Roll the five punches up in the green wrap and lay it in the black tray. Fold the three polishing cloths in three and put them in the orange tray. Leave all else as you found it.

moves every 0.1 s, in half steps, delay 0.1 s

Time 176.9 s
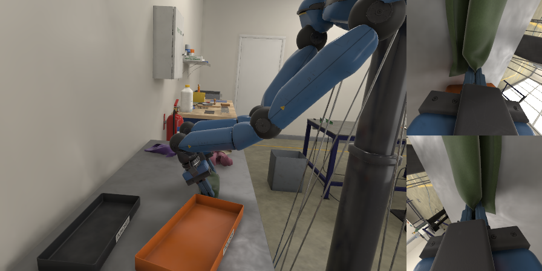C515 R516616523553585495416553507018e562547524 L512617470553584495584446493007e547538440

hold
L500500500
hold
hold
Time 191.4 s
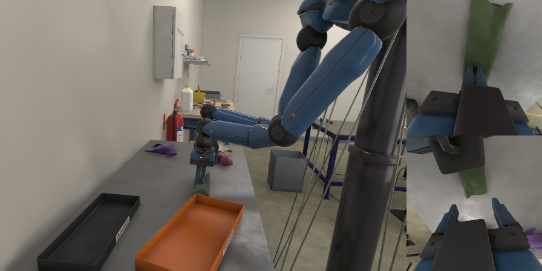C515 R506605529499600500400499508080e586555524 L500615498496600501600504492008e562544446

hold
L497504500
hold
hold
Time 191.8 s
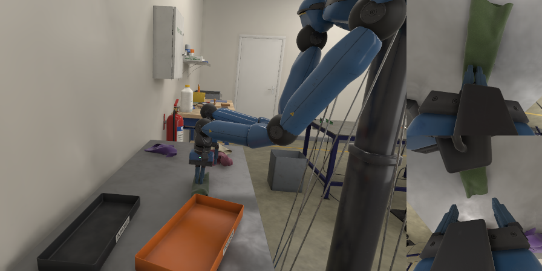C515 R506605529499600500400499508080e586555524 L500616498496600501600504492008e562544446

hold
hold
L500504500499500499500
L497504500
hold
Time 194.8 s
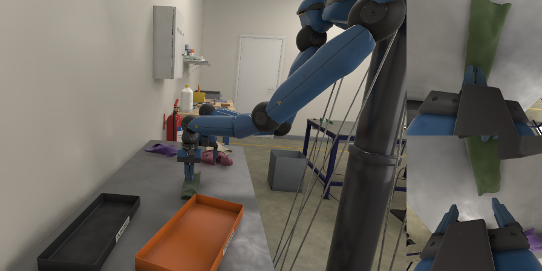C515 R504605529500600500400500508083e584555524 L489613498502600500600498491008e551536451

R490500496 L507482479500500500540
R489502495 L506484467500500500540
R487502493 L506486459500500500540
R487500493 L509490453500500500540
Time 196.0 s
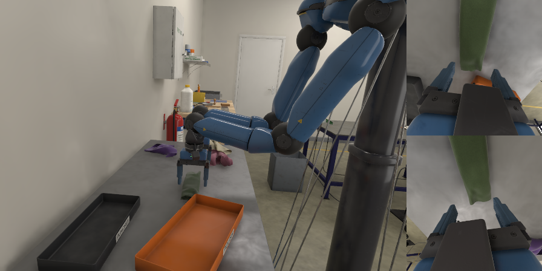C515 R497607525500600500400500508086e577553523 L494607473501600500600499491086e563548434

hold
hold
hold
hold
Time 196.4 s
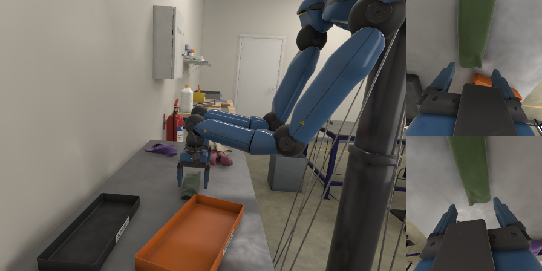C515 R497607524500600500400500508086e577553523 L494608471501600500600499491086e564549433

R500500500
L497500500
hold
hold
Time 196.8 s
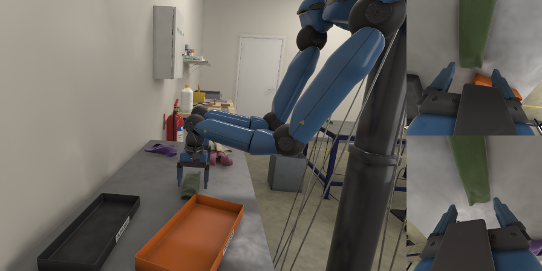C515 R497607524500600500400500508086e577553523 L494608471501600500600499491086e564549433

hold
R500504500499500499497 L500504500500500500497
R497510500 L500510500
R494518500 L497516500
R494524500 L496522501
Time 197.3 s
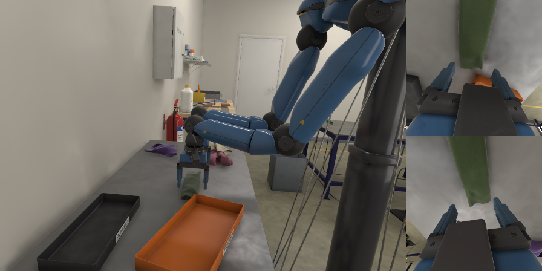C515 R496608524501600500400501508084e576553523 L494609472501600500600499491086e563549434

R492528500 L496528501
R492530500 L496528501
R492528500 L494526500500498503500
R494524500 L496524501
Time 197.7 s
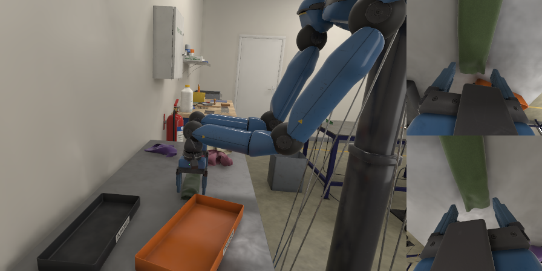C515 R495614524501600500400501508083e574552523 L493615472501600500600499491083e562548434

R494518500 L499518501
R497512500 L497510500
hold
R500502500 L500502500
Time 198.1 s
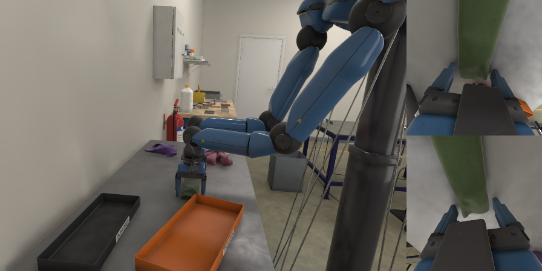C515 R493619524501600500400501508083e572552523 L492619472500600500600500492083e561547435

hold
hold
R500498500500500500491 L500498500500500500490
hold
hold
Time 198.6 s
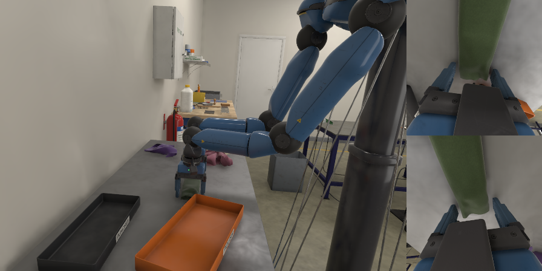C515 R493619524501600500400501508083e572552523 L492619472500600500600500492083e561547435

R501500499
hold
hold
R500500500500500500489 L503500500500500500490
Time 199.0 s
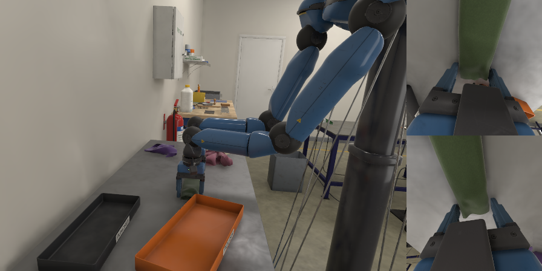C515 R493619524501600500400501508074e572552523 L492619472500600500600500492073e561547435

hold
R500498500 L500500500
R500498500500500500490 L499500501500500500490
hold
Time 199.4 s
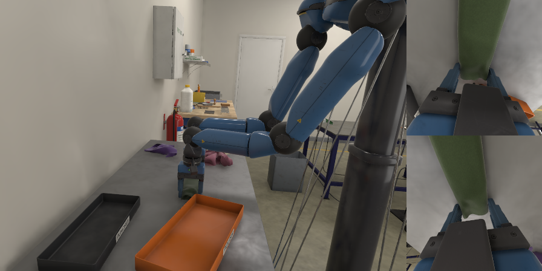C515 R493619524501600500400501508063e572552523 L492619472500600500600500492063e561547435

L500498500500500500497
L501498499
hold
hold
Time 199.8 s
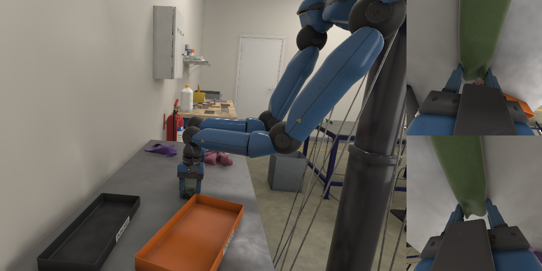C515 R493619524501600500400501508053e572552523 L492619472500600500600500492050e561547435

hold
hold
L500500500500500500503
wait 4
L500500500500500500497
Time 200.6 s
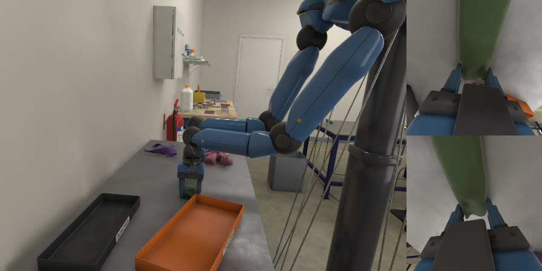C515 R493619524501600500400501508053e572552523 L492619472500600500600500492053e561547435

hold
hold
L501498501500500500509
hold
hold
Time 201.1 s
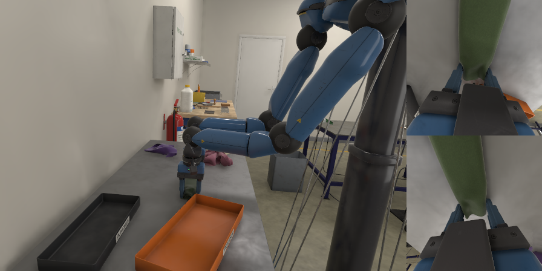C515 R493619524501600500400501508053e572552523 L492619472500600500600500492052e561547435

hold
hold
hold
hold
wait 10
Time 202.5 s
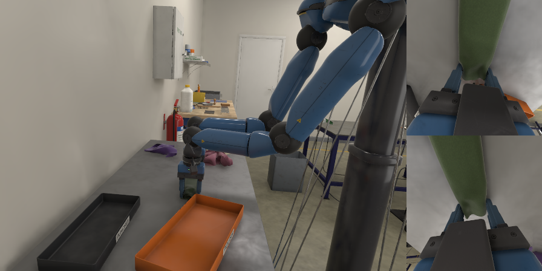C515 R493619524501600500400501508053e572552523 L492619472500600500600500492052e561547435

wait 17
R500500500500500500490 L500500500500500500490
hold
hold
R501498499500500500493
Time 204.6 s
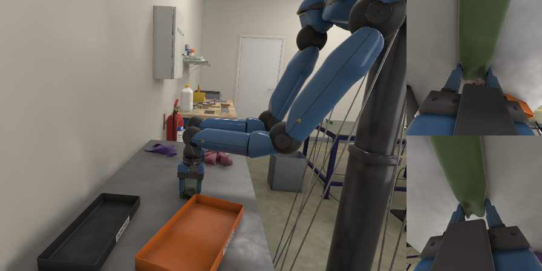C515 R493619524501600500400501508043e572552523 L492619472500600500600500492052e561547435

hold
hold
hold
hold
hold
R500500500
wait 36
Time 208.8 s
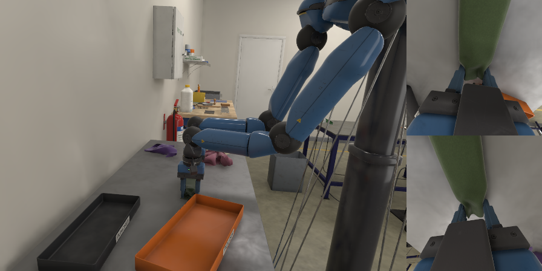C515 R493619524501600500400501508040e572552523 L492619472500600500600500492042e561547435

hold
hold
hold
hold
R500500500500500500490 L500500500500500500490
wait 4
L500498500500500500497
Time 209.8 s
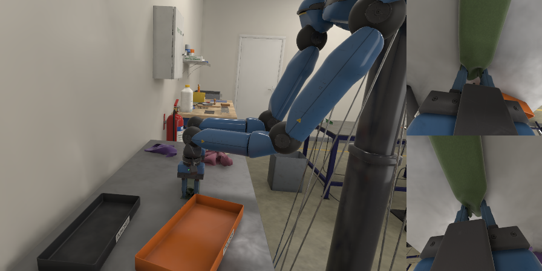C515 R493619524501600500400501508031e572552523 L492619472500600500600500492032e561547435

hold
hold
R500498500500500500490 L501500499500500500490
hold
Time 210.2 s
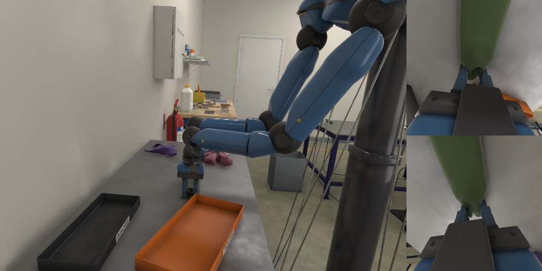C515 R493619524501600500400501508030e572552523 L492619472500600500600500492020e561547435

hold
R501500499 L501500501
hold
hold
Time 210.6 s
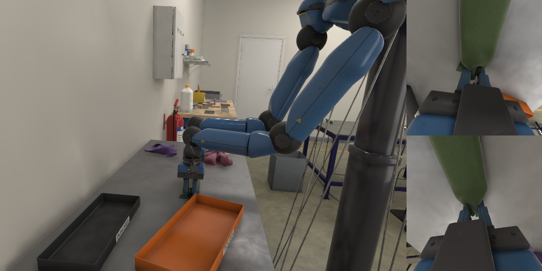C515 R493619524501600500400501508021e572552523 L492619472500600500600500492020e561547435

R501500501500500500490 L500500500500500500490
hold
R500500500500500500497
R500500500
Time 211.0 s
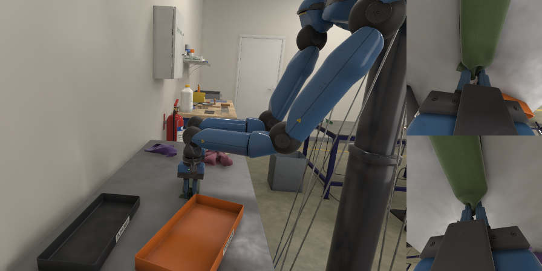C515 R493619524501600499400501508010e572552523 L492619472500600500600500492016e561547435

hold
hold
R500500500501500501495 L500500500500500500494
R500500500501500501495 L500500500500500500494
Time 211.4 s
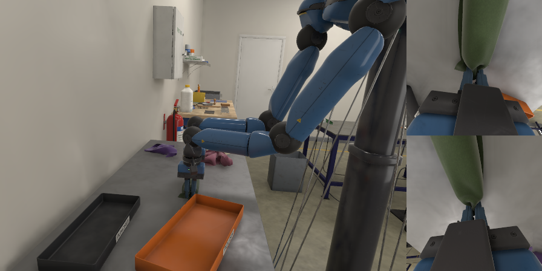C515 R493619524500600500400500508007e573552523 L492619472500600500600500492010e561547435

L500500500500500500495
L500500500500500500495
L500500500500500500495
hold
hold
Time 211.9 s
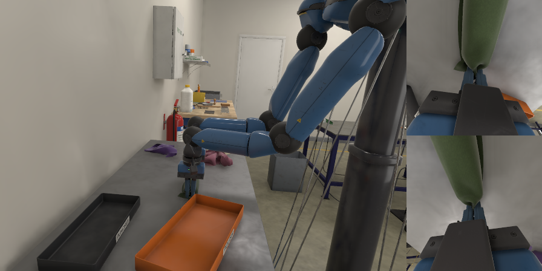C515 R493619524500600500400500508007e573552523 L492619472500600500600500492010e561547435

hold
R503496500 L501496499
R504488499 L503488500
R508480497 L507480501
R511472497 L510472501500502500500
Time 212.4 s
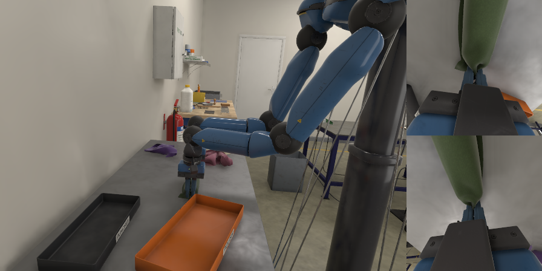C515 R494618524500600500400500508007e573552523 L492618472500600500600500492010e562548434

R514466497 L511466500
R517464497 L514464500
R520466497 L516466501
R520470497 L514466500
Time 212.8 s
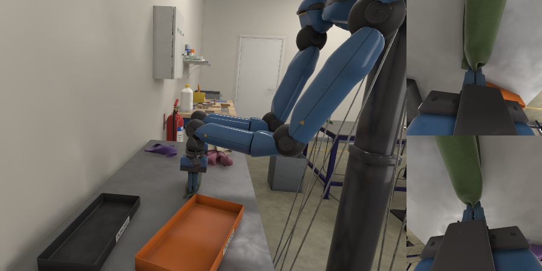C515 R497611523500600500400500508007e577553523 L494611472500600500600500491007e564549434

R520472497 L517472500
R524476498 L521478498
R527478498 L524478498
R532478498 L530478498
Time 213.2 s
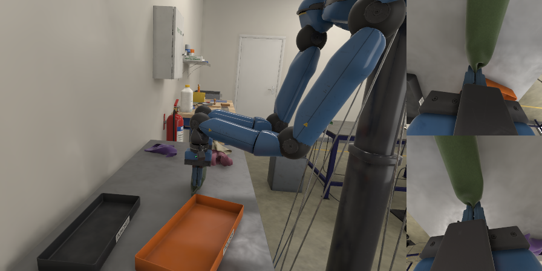C515 R501606523500600500400500508007e581554523 L498606472500600500600500491007e568550432

R537478496 L534480497
R537480496 L534480497
R535482498 L532480498
R535484498 L531482499
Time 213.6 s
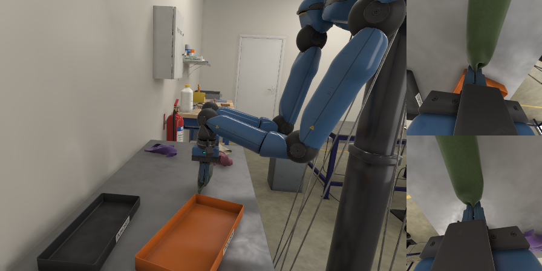C515 R508601522500600500400500508007e587556522 L505602472500600500600500491007e573553430

R530484498 L528486497
R525486497 L525488497
R518490498 L518490498
R513494498 L511492500
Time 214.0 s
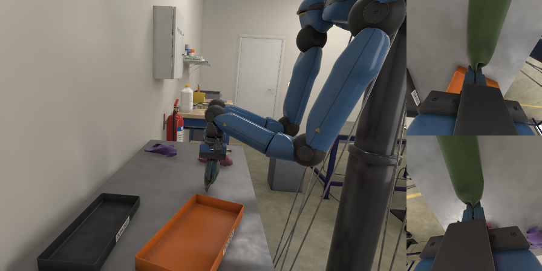C515 R515598521500600500400500508007e594557522 L511598471500600500600500491007e578554428

R506496500
hold
hold
hold
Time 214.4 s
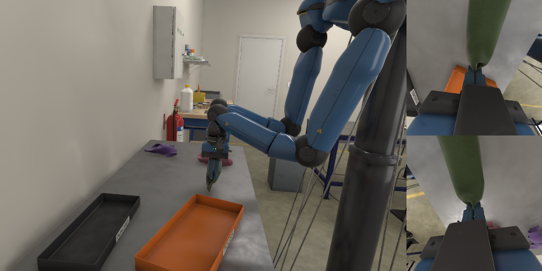C515 R516598521500600500400500508007e594557522 L512598471500600500600500491007e578554428

hold
hold
R500498500 L500498500
R487496502 L487498502
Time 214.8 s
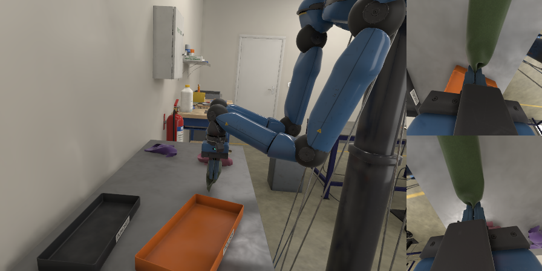C515 R516598521500600500400500508007e594557522 L512598471500600500600500491007e578554428

R472496503 L472496503
R448494505500500503500 L448492505501500504500
R428494508500500506500 L427492510500500506500
R411492512499500507500 L410492513500500506500
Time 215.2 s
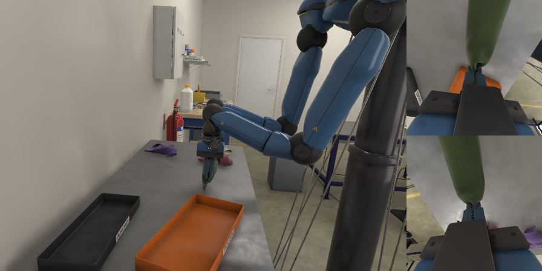C515 R510598522499600500400499508007e589556522 L506598472499600500600501491007e573553430

R401492513499500507500 L401492513502500507500
R398490513502500507500 L398490513502498507500
R400490512502500507500 L400490512502498507500
R408490512499500507500 L410490510502500507500
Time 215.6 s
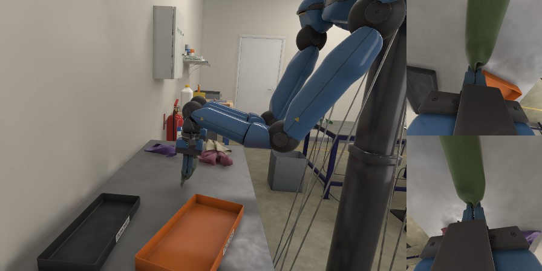C515 R489597525495600500400495508007e571551523 L485597475495600500600505492007e558545437

R421490510499500507500 L421490510502500507500
R444490507500500506500 L442490508502500507500
R465492505501500504500 L465492505
R484496502 L484494502
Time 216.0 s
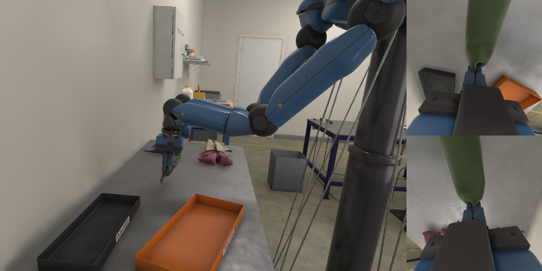C515 R471595528491600500401491508007e555543524 L467595477491600501599509492006e543534442

hold
hold
hold
hold
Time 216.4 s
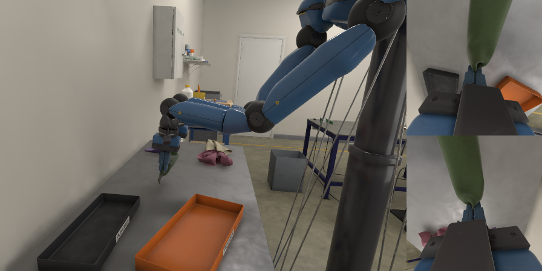C515 R470595528490600501401490508007e555543524 L465595477490600501599510492006e543534442

hold
hold
R503504500e501508501 L503506500e501508501
R503518500e501524501 L503520500e500524500
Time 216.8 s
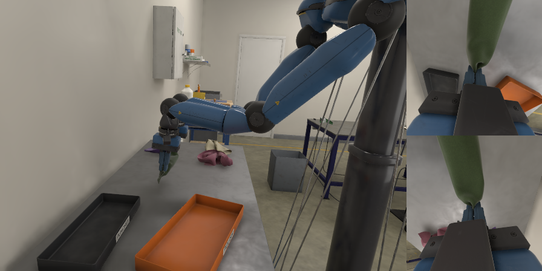C515 R469595528490600501401490508007e555543524 L465595478490600501599510492006e543534442

R503534500e500538500 L503534500e500538500
R500540500e500542500 L500540500e500542500
R500538500e500542500 L500538500e500542500
R500526500e500534500 L500526500e500536500
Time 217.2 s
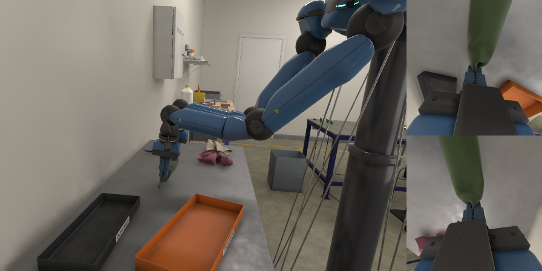C515 R470602528490600501401490508007e555550524 L466602478490600501599510492006e543541442

R501510499 L500510500
hold
R503496500
hold
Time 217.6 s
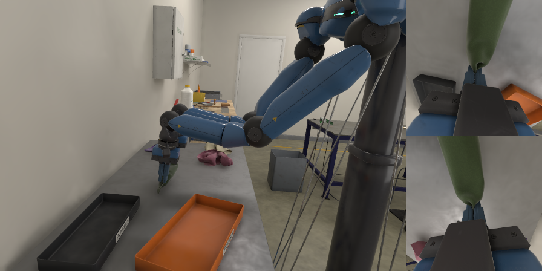C515 R469606528490600501401490508007e555554524 L465606478490600501599510492006e543545442

hold
hold
R503508500 L506508500
R508518500499500499500 L510518498499500499500
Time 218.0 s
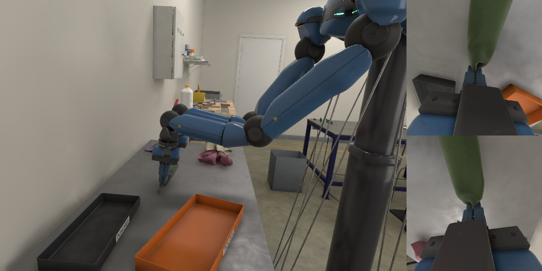C515 R469607528490600501401490508007e555554524 L465607478490600501599510492006e543545442

R513526498500500497500 L514526500500500497500
R516530498500500497500 L514528500500500497500
R520528497500500494500 L521528498500500494500
R524524498498500493500 L524522498500500494500
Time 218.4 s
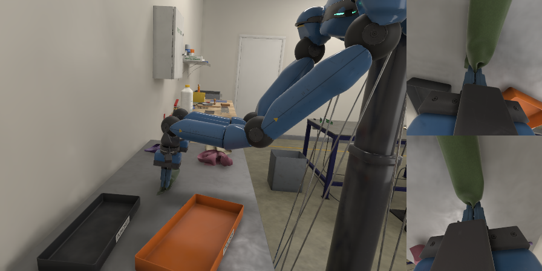C515 R472612528492600501401492508007e556555524 L468612477492600500599508492006e544546442

R527520498498500493500 L527520498501500493500
R530518498500500494500 L530520498500500492500
R524514498500500494500 L525516497
R518510498500500494500 L518512498499500496500
